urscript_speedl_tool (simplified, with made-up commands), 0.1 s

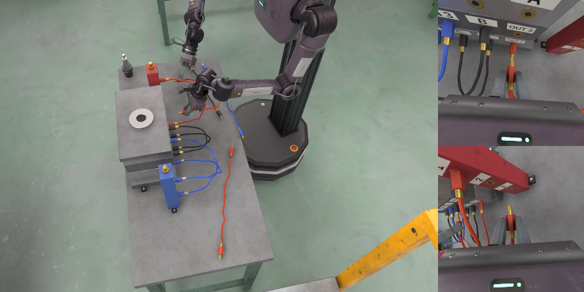R -164 1219 1136, -33 70 -63, -13 63 77, 16. L -121 1200 931, -42 90 -4, -25 -7 97, 16. Base. Camera 1348, 1 85 53, 100 -1 0

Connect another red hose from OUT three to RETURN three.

right: speedl(in_tool([-0.029, 0.009, 0.137, 0.03, -0.06, -0.01]), a=5)
right: rq_move(255)
left: speedl(in_tool([0.015, 0.006, 0.035, -0.01, 0.02, 0.03]), a=5)
left: rq_move(254)
set_base([0.000, 0.000, 0.00])
